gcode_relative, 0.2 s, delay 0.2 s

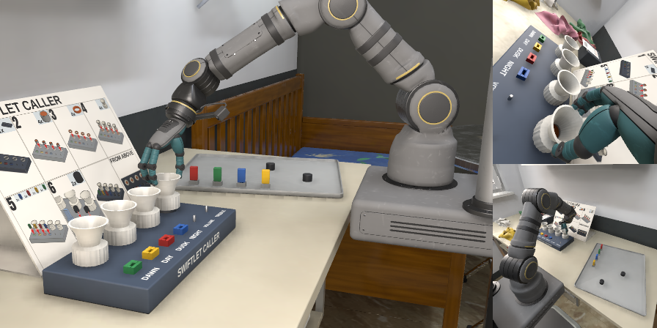R 540 211 109, -1 0 -100, 45 89 0, 51, tips 12 6 104, 20 69 105, 5 69 105. Base. Camera 68 1139 395, 30 -92 -24, -95 -31 1

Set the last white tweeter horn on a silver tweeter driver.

G91 G1 X-0.6 Y-1.3 Z-1.7 A-0.3 B-0.2 C-19.9 S33.1
